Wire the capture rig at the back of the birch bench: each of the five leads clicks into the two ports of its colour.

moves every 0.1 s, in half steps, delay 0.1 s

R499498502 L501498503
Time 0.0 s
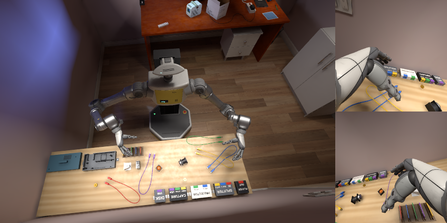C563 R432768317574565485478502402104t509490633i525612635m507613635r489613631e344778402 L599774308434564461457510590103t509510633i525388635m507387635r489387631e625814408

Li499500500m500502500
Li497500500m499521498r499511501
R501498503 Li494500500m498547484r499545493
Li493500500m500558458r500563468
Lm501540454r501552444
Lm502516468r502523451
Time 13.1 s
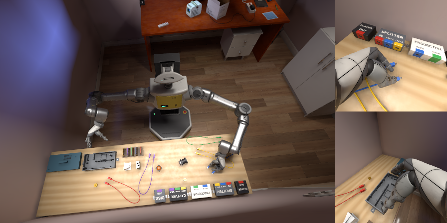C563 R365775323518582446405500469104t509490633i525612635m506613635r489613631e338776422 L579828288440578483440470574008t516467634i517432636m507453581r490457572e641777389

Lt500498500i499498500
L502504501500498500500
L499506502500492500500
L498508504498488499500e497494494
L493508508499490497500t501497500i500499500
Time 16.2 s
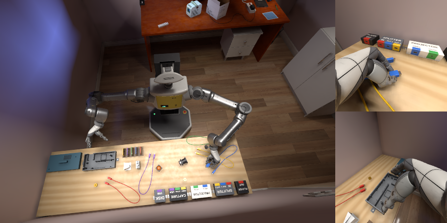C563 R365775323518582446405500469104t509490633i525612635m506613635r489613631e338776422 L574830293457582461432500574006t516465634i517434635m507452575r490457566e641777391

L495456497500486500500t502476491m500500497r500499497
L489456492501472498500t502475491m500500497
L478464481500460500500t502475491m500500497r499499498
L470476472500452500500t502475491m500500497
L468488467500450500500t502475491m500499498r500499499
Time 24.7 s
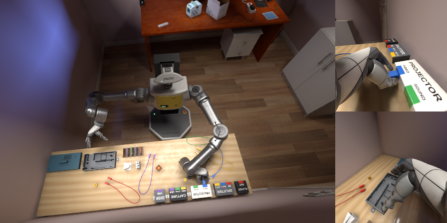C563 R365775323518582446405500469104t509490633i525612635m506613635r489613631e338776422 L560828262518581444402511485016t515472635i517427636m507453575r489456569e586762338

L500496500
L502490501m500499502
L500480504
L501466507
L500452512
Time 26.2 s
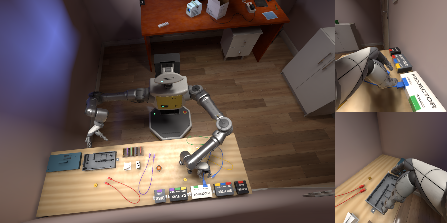C563 R365775323518582446405500469104t509490633i525612635m506613635r489613631e338776422 L560808269518581444402511485015t515472635i517427636m507453580r489456571e588743343

L526502507499516506500t501496499i500504499
L539506512499526511500t501491498i501509498m500500499r500500499
L545506513499534513500t500498500i499502500m500500501r500500501
L550508514502540517500t500498500i500503500m499500500r500501500
L549510515503544520500t500492498i501508498m500500498r500500498
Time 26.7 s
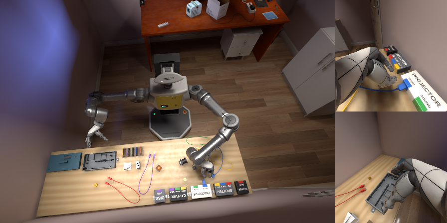C563 R365775323518582446405500469104t509490633i525612635m506613635r489613631e339776422 L566809270502581442400505502005t516465633i517434635m507453579r489456570e602742350

L550510514503546520500t500501500i500499500m500500501r500500501
L548510513506546519500m500500501r500500501
L546512512508548518500
L545516509509548516500
L545520509511548517500
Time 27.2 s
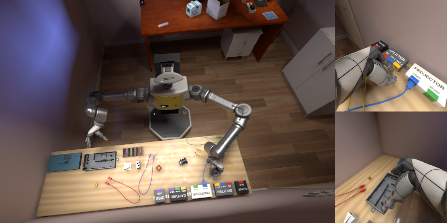C563 R365775323518582446405500469104t509490633i525612635m506613635r489613631e338776422 L575812273470581451408489538005t516465634i517434635m507453580r489457571e625745371

L542522507511546517500
L538524505508540514500
L533524502508534511500
L522522501507526508500
L515520501505520507500
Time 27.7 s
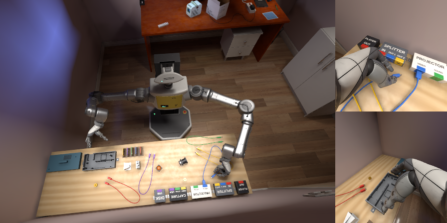C563 R365774323518582446405500469104t509490633i525612635m506613635r489613631e338776422 L585819276443579479435472571007t516467634i517433635m507453580r489457571e635752382

L508514502502512505500
L504508500501506503500
L502504501
hold
hold
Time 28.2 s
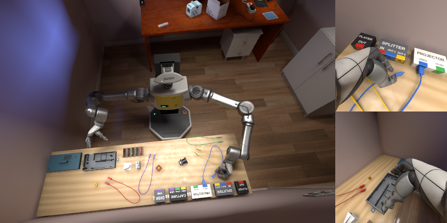C563 R365774323518582446405500469104t509490633i525612635m506613635r489613631e338776422 L588822277438578487444468576007t516467634i517433635m507453580r489457571e636757382

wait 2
L495502493500498500500
L492506482500494500500
L488510475500492500500e482500470
L488514475500492500500e481498469
L492516482500494500500e486506476
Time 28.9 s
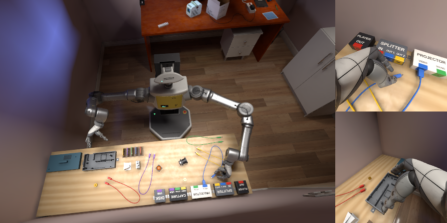C563 R365774323518582446405500469104t509490633i525612635m506613635r489613631e338776422 L586824273439578485441468574007t516467634i517433635m507453580r489457571e634757379

L495516488e491512484
L498516495e496514491
L500518500e497508494
L496512507
L492502514
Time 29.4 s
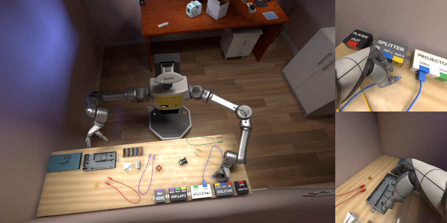C563 R365774323518582446405500469104t509490633i525612635m506613635r489613631e338776422 L585829270439577484439467572007t516467634i517433635m507453580r489457571e632759375

L489504517
L489506517t500500501
L492508514
L494508511498500499500
L494508511496500495500t501496500
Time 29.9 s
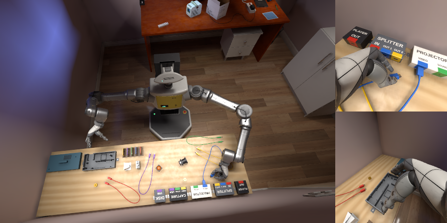C563 R365775323518582446405500469104t509490633i525612635m506613635r489613631e338776422 L582829273439577483439467572010t515469635i517433635m507453580r489457571e632758376

L494504511490500492500
L493502512484500487500
L493504512480500482500i499500500
L492506511478500479500t500497499
L492506511477500480500i499501500
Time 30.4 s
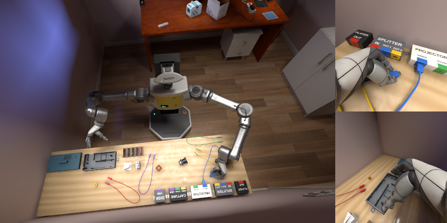C563 R365774323518582446405500469104t509490633i525612635m506613635r489613631e338776422 L581831275446580474437482575008t516467635i517432635m507453580r489457571e633754377

L496504507484500487500
hold
Lt501498499i500502500
Li500502500
hold
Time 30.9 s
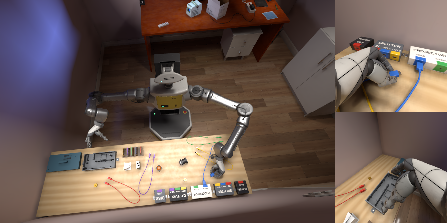C563 R365775323518582446405500469104t509490633i525612635m506613635r489613631e338776422 L580831276454582465436497577007t516466635i516432636m507453580r489457571e633754377

hold
Li500503499
Lt501491497i502511497m500500499r500500499
Lt502482494i503520493m500500497r500500497
Lt503474491i505526490m500500496
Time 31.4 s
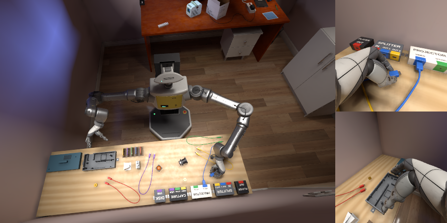C563 R365775323518582446405500469104t509490633i525612635m506613635r489613631e338776422 L580832276454582465436497577006t516466634i517433636m507453580r489457571e633754377

Lt502475491r500500497
L499496502t502478493i501521492m500500497r500500497
L502492501t502481494i495519493m500500497r500500497
L502480501t502489497i494511496m500500497r500499497
L501466503i500511497m500500497r500499497
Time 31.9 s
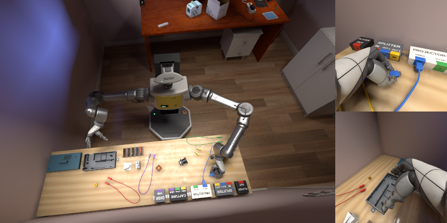C563 R365775323518582446405500469104t509490633i525612635m506613635r489613631e338776422 L580831276454582465436496577005t516465634i518434636m507453574r489457566e633754377

L501460503500492500500m500500497r500499497
L503464504500480500500m500500497r500499497
L504470505500466500500
L506472506500456500500t503487496i502513495m500499497r500499498e479484475
L509476505500450500500t503485495i502515494r500499499
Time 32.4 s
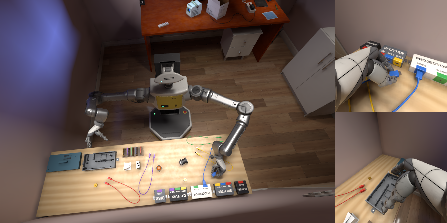C563 R365775323518582446405500469104t509490633i525612635m506613635r489613631e338776422 L581822276461582458423496564006t516466634i517433636m507453570r489455561e632750378

L515484501500448500500t503482494i502518493m500499498r500499499
L520494502500448500500t504479493i503520493
L521496500500448500500t504477492i504522492
L521500500501448498500t504475491i504524491
L522504498501448498500t504475491i504524490
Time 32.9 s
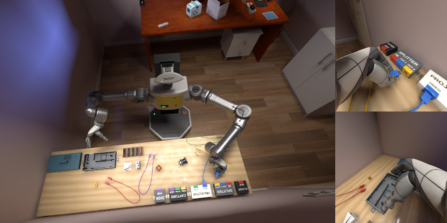C563 R365775323518582446405500469104t509490633i525612635m506613635r489613631e338776422 L587819276484581444402496522006t516465634i517434635m507452567r489454560e626749370

L523508496500452500500t504475491
L522512494500460500500t504475491
L519520490501472498500t504478492i504521492
L518528485501486498500t503486496i502514496
L513528484t503489497i502511497
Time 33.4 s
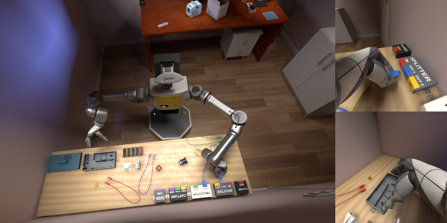C563 R365775323518582446405500469104t509490633i525612635m506613635r489613631e338776422 L593823273504582443401496487006t516465634i517434635m507452567r489454560e618752360

L508520490t503489497
L503508495t503489497
Lt503489497
hold
hold
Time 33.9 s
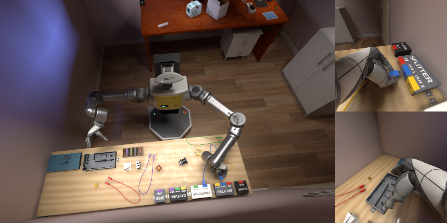C563 R365775323518582446405500469104t509490633i525612635m506613635r489613631e338776422 L594827271505582443401497486006t516465634i517433636m507452567r489454560e616755358

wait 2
L498500495505496496500
L497500489508494490500
L497500485507496492500
L501498487
L504500493
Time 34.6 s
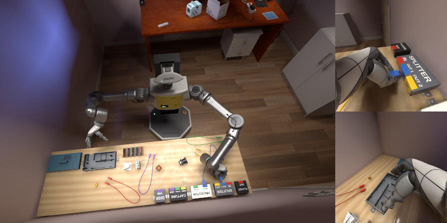C563 R365775323518582446405500469104t509490633i525612635m506613635r489613631e338776422 L594827269510584446401502484006t516465634i517433636m507452567r489454560e612756354

L504502497
L505504498t503488496
L504506497t504485495i502515495
L504502493t504483494i503517494
L503498490t504480494i503519493
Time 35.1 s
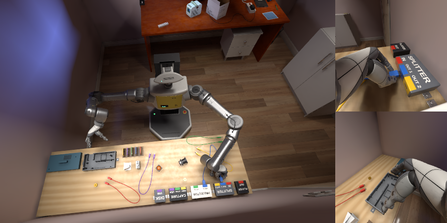C563 R365775323518582446405500469104t509490633i525612635m506613635r489613631e338776422 L594828268511584447401502483006t516466634i517434636m507452567r489454560e612757353

Lt504478492i503521492
Lt505476492i504523491
Li504523491
hold
L501498498
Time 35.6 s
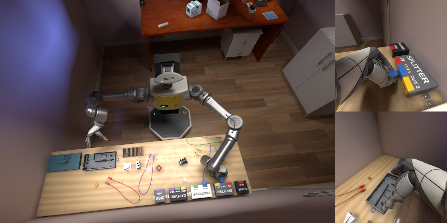C563 R365775323518582446405500469104t509490633i525612635m506613635r489613631e338776422 L594828266511584447401502483005t516465634i518434636m507452567r489454560e611757353

hold
hold
hold
hold
L501500498t505472489i505527489
Lt507461481i508537480m500500501
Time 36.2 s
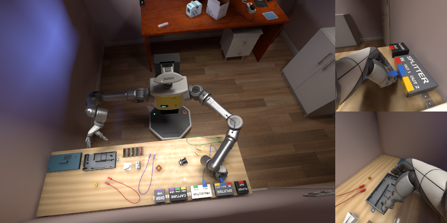C563 R365775323518582446405500469104t509490633i525612635m506613635r489613631e338776422 L594828266511584447401502483005t516465634i517434635m507452567r489454560e611757353

L501500494t507460480i508539479
L503502490t507459479i509540478
L502502488t507460479m500499500
L502502488t507460480
L503502486t507461480
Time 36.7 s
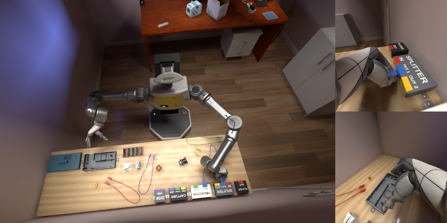C563 R365775324518582446405500469104t509490633i525612635m506613635r489613631e338776422 L594828265511584447401502483004t516464634i517434635m507452568r489454560e610757352

L503502486t507461480
L502502488t507461480
Lt507461480
Lt507461480
Lt507461480
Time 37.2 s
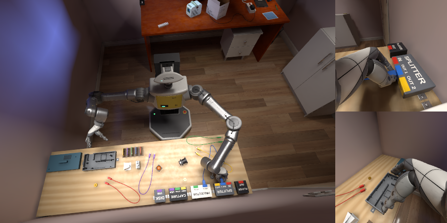C563 R365775324518582446405500469104t509490633i525612635m506613635r489613631e338776422 L595828264511584447401502483005t516463633i517433635m507451568r489454560e609758352

Lt507461480
Lt506461480
Lt506464482i508538480
L502500496t505471488i506532486m500500499
L502498501t503479492i504524491
L501496503t503484495i503519494
L500496504t503487496i503516495
Lt503489497i502513496m500500501
L500496504500500500500t503491498i502512497
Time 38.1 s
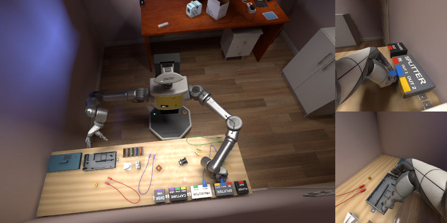C563 R365775323518582446405500469104t509490633i525612635m506613635r489613631e338776422 L595828264511584447401502483006t516465634i517433636m507451567r489454560e610757352

Lt502492498i501511497
Lt502492498i501510497
Lt502493498i501509497
Lt502493498m500500501r500500501
Lt502494499i501508498m500501502
Lt502494499r500501502
L500498504t502495499i501506499
Lt500498499i500502499m500499500r500500499
Lt500501500i500500499m500499499
hold
L501498503t500501500i500499500
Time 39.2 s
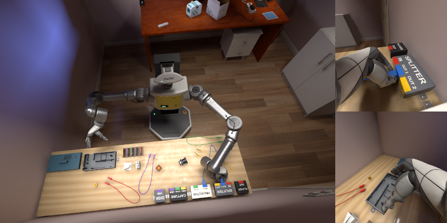C563 R365775323518582446405500469104t509490633i525612635m506613635r489613631e338776422 L594828264511584447401502483008t516466634i516431636m507451569r489454560e610757352

Lt500501500
Lt500503500i500497500
Lt499505500i500496500m500501503r500501503
Li500497500m500500504r500501506
Li500499500m500502508r500501506
Lm500501507r500501506
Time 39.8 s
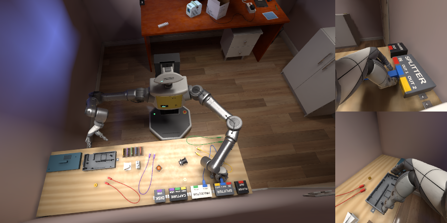C563 R365775323518582446405500469104t509490633i525612635m506613635r489613631e338776422 L594828264511584447401502483016t515471634i516426636m507452572r489455565e610757352

L502498501r500501505
L502496501m499500502r500501504
L501486503m499500502
L502470505m500500502
L498452512500506500500m500500502
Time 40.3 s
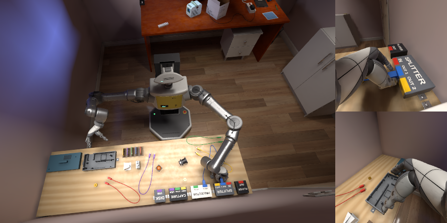C563 R365775323518582446405500469104t509490633i525612635m506613635r489613631e338776422 L594826264511584447401502483015t515472634i516426636m507453578r489456571e610757352

L494438519499512502500
L486434529499526506500
L480436537498540508500e548454558
L473444545500550509500
L470456550501552510500
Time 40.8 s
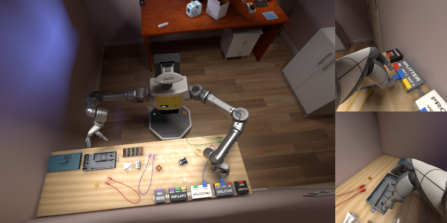C563 R365775323518582446405500469104t509490633i525612635m506613635r489613631e338776422 L590810271495583445400498506015t515472634i516426636m507454580r489456571e618747362

L469466552501554510500
L468470551501554510500
L469476549504556509500
L470478547506556510500
L469480544506556510500
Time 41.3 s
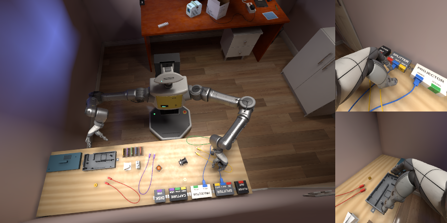C563 R365775323518582446405500469104t509490633i525612635m506613635r489613631e338776422 L580802285464583458416490553015t515472634i516426636m507454580r489456571e632742382

L469480544506556510500
L467480543506556510500
L467482543507556508500
L467482543508554507500
L465482542508554507500
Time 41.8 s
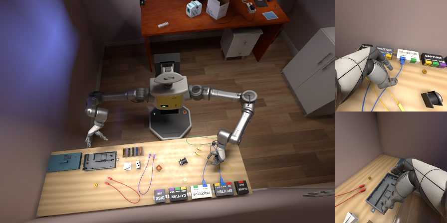C563 R365775323518582446405500469104t509490633i525612635m506613635r489613631e338776422 L570797298444582487453481586015t515472634i516426636m507454580r489456571e639743395

L463480543508556507500
L461480547510556508500e499510493
L457480549511556506500
L454478550510554503500
L457480549508548502500
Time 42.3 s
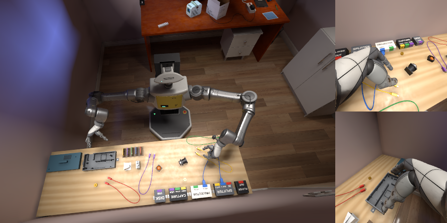C563 R365775323518582446405500469104t509490633i525612635m506613635r489613631e338776422 L559791311443579522500473596015t515472634i516426636m507454580r489456571e640746396

L462482545508540502500
L468486537506530501500
L475490529504520500500
L485494519503512499500
L492494511502508501500
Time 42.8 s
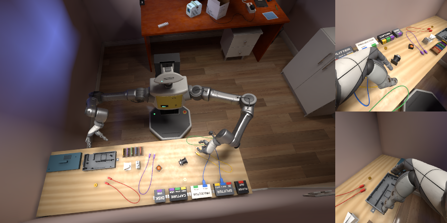C563 R365775323518582446405500469104t509490633i525612635m506613635r489613631e338776422 L550788322453578541527468591015t515472634i516426636m507454580r489456571e638747391

L496496507502504501500
hold
hold
hold
B500503497
B499513488
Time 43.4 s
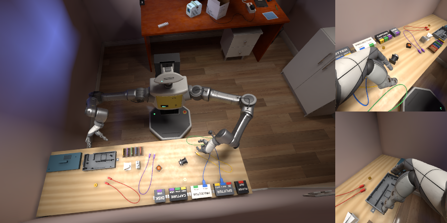C563 R365775323518582446405500469104t509490633i525612635m506613635r489613631e338776422 L550787323454577543530468590015t515472634i516426636m507454580r489456571e638747390

B499527476
B498541465
B498552456
B499558450
B499561447
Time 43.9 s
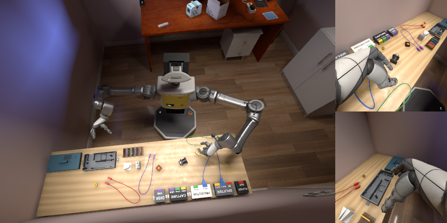C563 R371774341511582444402500480104t509490633i525612635m506613635r489613631e353775439 L554787319459577548540468586015t515472634i516426636m507454580r489456571e648747377

L498500499 B499560448
B499555451
B499546459
B499535469
B499521481
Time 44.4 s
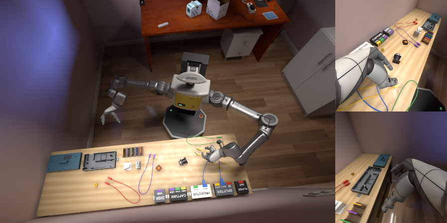C563 R384774365501582443400500498104t509490633i525612635m506613635r489613631e384776465 L560788311468577555554468577015t515472634i516426636m507454580r489456571e662747351

hold
hold
hold
hold
hold
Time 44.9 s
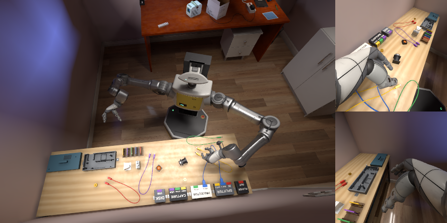C563 R384775368500582443400500500104t509490633i525612635m506613635r489613631e390776470 L559787310469577555556468576015t515472634i516426636m507454580r489456571e664747346

hold
hold
hold
L502514501t501497500i500503500
L502534501t501495500i500506500
L500554500t500498500i500502500
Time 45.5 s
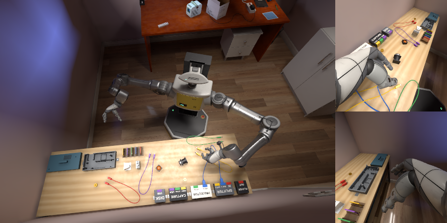C563 R384775368500582443400500500104t509490633i525612635m506613635r489613631e390776470 L559789310469577555556468576014t515471634i517427636m507454580r489456571e664748346

L500570500500498500500t501494498i501507498m500499499r500500499
L501584498t500499500i500502500m500499501r500500501
L503590499500498500500t500498499i500504499m500500501r501500500e497532489
L502582501t500493498i500508498m500500498r500500498e498524492
L499568502t501486496i502515495m500500496r500500497
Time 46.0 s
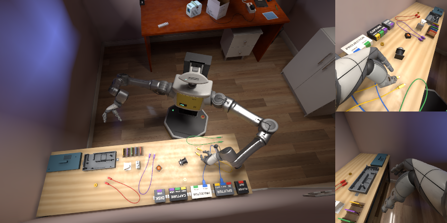C563 R384775368500582443400500500104t509490633i525612635m506613635r489613631e390776470 L559808309469577556555467577006t516466634i517433635m507453580r489457571e664755344

L500552500t501486496i502513496r500500497
L503538499498498499500t499507503i499491503m500500502r500500502
L502522501t498510503m500500502
L501512503m500500502
Lm500500502
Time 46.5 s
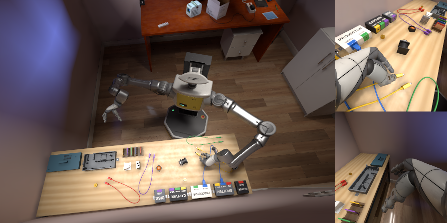C563 R384775368500582443400500500104t509490633i525612635m506613635r489613631e390776469 L559821309469577555555467577000t517460633i518439634m507453578r489457570e664760343

L502500501
Lm500500501
hold
hold
L502500513493496505500
L504502523485494510500
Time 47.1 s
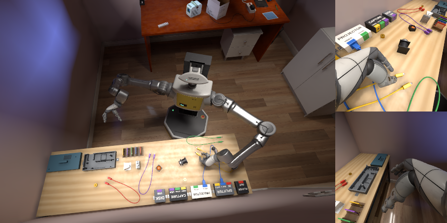C563 R384775368500582443400500500104t509490633i525612635m506613635r489613631e390776470 L559822309468578554554468578007t516466634i517433636m507453581r489456571e664760343

L506500531478492515500
L507500533475490516500
L505502532474490518500
L506502531472490517500
L506502531473488515500
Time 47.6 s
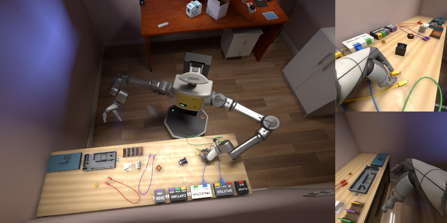C563 R384775368500582443400500500104t509490633i525612635m506613635r489613631e390776470 L560823316453582533550493586007t516466634i517433636m507453581r489456571e672758353

L503502531473490515500
L503504531474492513500
L504504530474492513500
L503504527475490512500e524540527
L503504524476490510500e524558527
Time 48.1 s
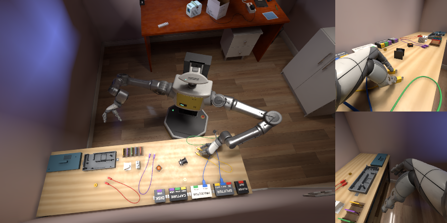C563 R384775368500582443400500500104t509490633i525612635m506613635r489613631e390776469 L560824323440580509542521588007t516466634i517433636m507453581r489456571e677756361

L501504523479492509500e527570531
L499510522485496506500
Re500498500 L503516520491496504500e522596539
L505518512e517594539
L508520502e511564526
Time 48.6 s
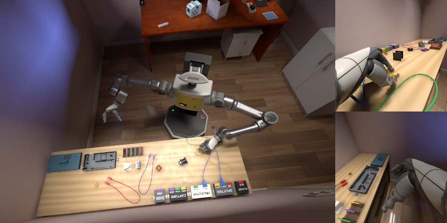C563 R384775368500582443400500500104t509490633i525612635m506613635r489613631e390776470 L559826328436577496536535586007t516466634i517433636m507453581r489456571e683774369

L499512493e501530503
L493506487e493522492
L493506484i499503499e492522489
L493506484e492524489
L493506487i499503499e491524491
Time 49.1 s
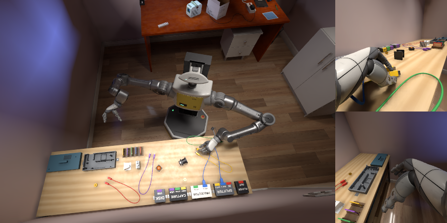C563 R384775368500582443400500500104t509490633i525612635m506613635r489613631e390776470 L559829325435576495535536587008t516466634i517431636m507453581r489456571e684784371

L497506489504500497500e491518491
L496506491513500493500i500503499e487500477
L496504491524500490500e485478465
L495504488529500489500e482468458
L495504488529500489500
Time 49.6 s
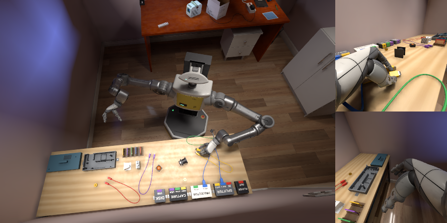C563 R384774368500582443400500500104t509490633i525612635m506613635r489613631e390776469 L558830323439579502536526589007t516466634i516432635m507453581r489456571e681785366

L497506489530500487500t500497499i500504499m500500499
L497506489530500487500t501494499i501505499m500500496r500500497
L498504495520500493500
Lm500500496r500500497
L502500501m500500497r500500497
